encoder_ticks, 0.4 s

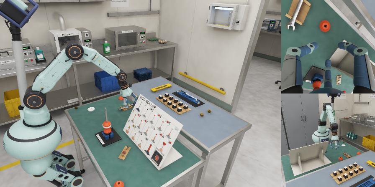R joints 11 31 93 0 34 73, 568 -123 141, 23 -7 -97, 9 -99 9, 61, tips 0 -39 147, 33 19 147, -34 19 146. Torso joints 262. Base. Camera -50 -1179 902, 49 72 -48, 83 -56 1
2177,2404,3104,2051,2429,2879,61,0,-39,147,33,19,147,-34,19,146,262,0,0,2048

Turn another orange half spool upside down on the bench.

2142,2637,2736,2060,2709,2733,61,0,-39,146,33,19,147,-35,20,146,262,0,0,2048
